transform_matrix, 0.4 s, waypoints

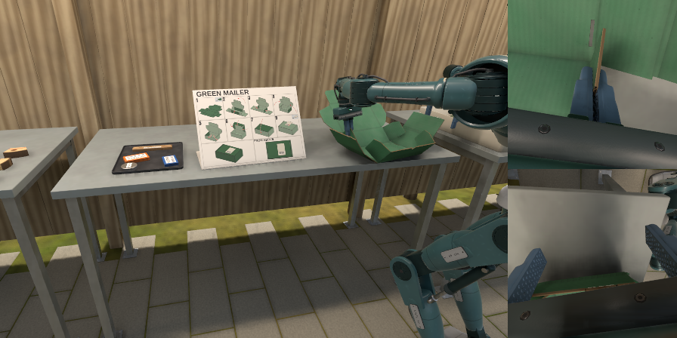R 398 -240 114, 1 0 -100, -100 1 -1, 109. L 549 141 71, -21 -10 -97, 18 97 -13, 2. Base. Camera -339 1105 475, 79 -44 -42, -48 -87 1
right matrix: -0.007 -1.000 0.009 0.398 -1.000 0.007 0.003 -0.240 -0.003 -0.009 -1.000 0.114; gripper: 0.109
left matrix: -0.961 0.181 -0.207 0.549 0.204 0.974 -0.096 0.141 0.184 -0.135 -0.974 0.071; gripper: 0.002
base: 0.000 0.000 0.000

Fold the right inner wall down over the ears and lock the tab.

right matrix: -0.009 -1.000 0.008 0.398 -1.000 0.009 0.004 -0.216 -0.004 -0.008 -1.000 0.117
left matrix: -0.995 -0.062 -0.078 0.539 -0.065 0.997 0.035 0.126 0.076 0.040 -0.996 0.070; gripper: 0.003
